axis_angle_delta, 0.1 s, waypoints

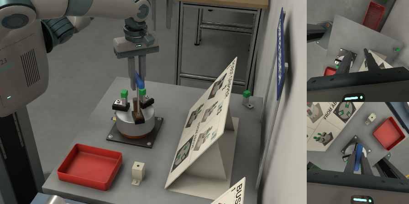R 508 155 238, 0 0 -100, -60 -80 0, 17. L 432 415 326, 0 0 -100, 67 74 0, 44. Base. Camera 1092 -637 877, -45 68 -58, 84 55 0

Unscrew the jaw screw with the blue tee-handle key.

right position: -0.1 0.0 0.0; rotation: -0.01 0.00 -1.00 24.7; gripper: 0.0
left position: 0.0 0.0 0.0; rotation: -0.94 -0.30 0.14 0.4
base: 0.0 0.0 0.0
